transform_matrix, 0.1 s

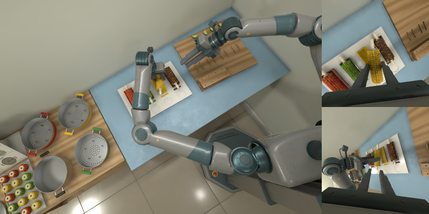R 591 312 280, 0 71 -70, -25 -68 -69, 30. L 621 454 123, 1 -20 -98, -21 -96 19, 45. Base. Camera 187 499 1086, 26 -1 -96, -27 -96 -7
right matrix: 0.969 -0.246 0.001 0.591 -0.174 -0.683 0.710 0.312 -0.174 -0.688 -0.704 0.280; gripper: 0.030
left matrix: 0.977 -0.212 0.006 0.621 -0.207 -0.958 -0.197 0.454 0.047 0.191 -0.980 0.123; gripper: 0.045
base: 0.000 0.000 0.000

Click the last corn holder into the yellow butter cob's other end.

right matrix: 0.969 -0.246 0.000 0.591 -0.173 -0.682 0.711 0.312 -0.175 -0.689 -0.704 0.280
left matrix: 0.986 0.168 0.003 0.630 0.168 -0.985 -0.033 0.464 -0.003 0.033 -0.999 0.109; gripper: 0.033
